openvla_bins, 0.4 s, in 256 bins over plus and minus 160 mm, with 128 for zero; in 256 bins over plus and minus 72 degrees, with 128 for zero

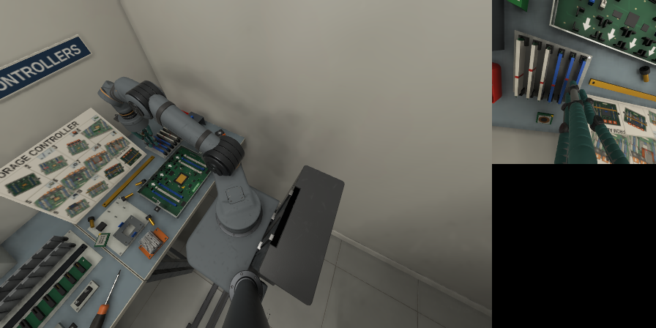R -496 -111 873, 1 51 86, 52 73 -44, 19. Base. Camera 751, 0 -51 -86

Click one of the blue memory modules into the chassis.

128 132 136 128 128 128 38 128 128 128
